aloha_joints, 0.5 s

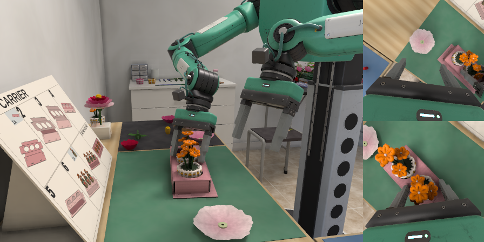R joints 64 2 -95 82 45 -62 -132, 567 174 54, 33 28 -90, 65 -76 0, 76. L joints 48 74 -67 127 47 -75 -106, 496 381 160, 39 12 -91, 30 -95 0, 86. Torso joints 710. Base. Camera 816 843 346, -32 -91 -27, -94 33 0
[0.835, 1.289, -1.170, 2.212, 0.819, -1.305, -1.852, 0.78, 1.112, 0.039, -1.652, 1.423, 0.788, -1.090, -2.298, 0.69, 0.710, 0.000, 0.000, 0.000]

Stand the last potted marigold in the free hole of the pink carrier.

[0.835, 1.290, -1.170, 2.213, 0.818, -1.306, -1.851, 0.78, 1.126, 0.046, -1.643, 1.449, 0.800, -1.110, -2.293, 0.69, 0.710, 0.000, 0.000, 0.000]
